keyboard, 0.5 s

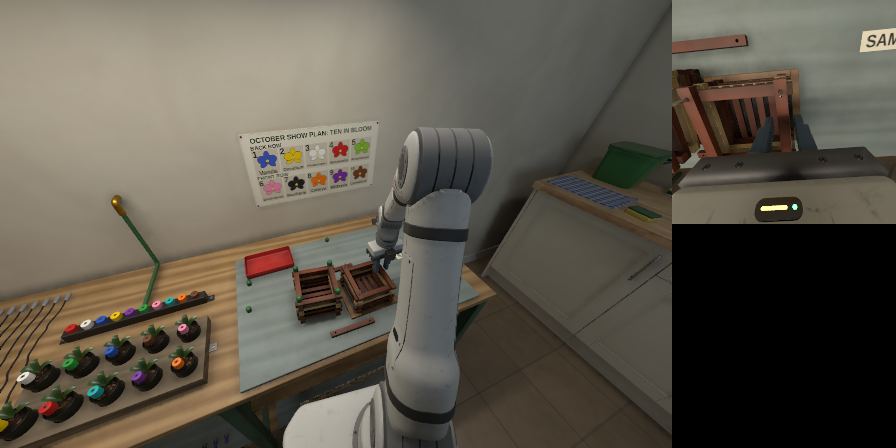R 161 614 535, -1 100 0, 93 1 36, 29. Camera 726, 0 62 79, 100 0 0

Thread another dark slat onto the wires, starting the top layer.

> a12 r41 s16 k1 q6 l1
